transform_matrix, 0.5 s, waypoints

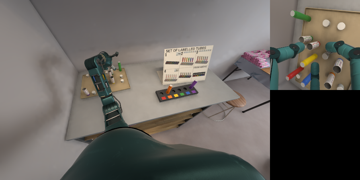R 692 -19 188, 47 -23 -85, -77 36 -52, 46, tips 0 -32 153, 28 16 152, -27 16 152. Base. Head -18 53. Camera 100 -23 641, 56 -19 -80, -32 -95 0
matrix: -0.423 -0.774 0.472 0.692 -0.906 0.358 -0.226 -0.019 0.006 -0.523 -0.852 0.188; gripper: 0.046; thumb: 0.000 -0.032 0.153; index: 0.028 0.016 0.152; middle: -0.027 0.016 0.152
base: 0.000 0.000 0.000
head: -0.321 0.934

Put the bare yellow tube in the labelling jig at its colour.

matrix: -0.262 -0.836 0.481 0.766 -0.965 0.225 -0.134 0.061 0.004 -0.500 -0.866 0.165; gripper: 0.047; index: 0.027 0.016 0.153; middle: -0.027 0.015 0.153
